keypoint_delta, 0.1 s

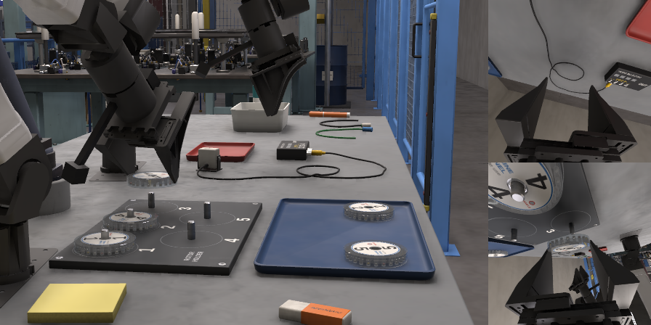R -130 191 994, 30 72 62, -90 0 44, 69. L 47 140 1343, 37 92 -14, 13 10 99, 75. Camera 253, 0 17 98, 100 1 0

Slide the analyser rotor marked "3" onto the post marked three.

R500501501490499506508499496
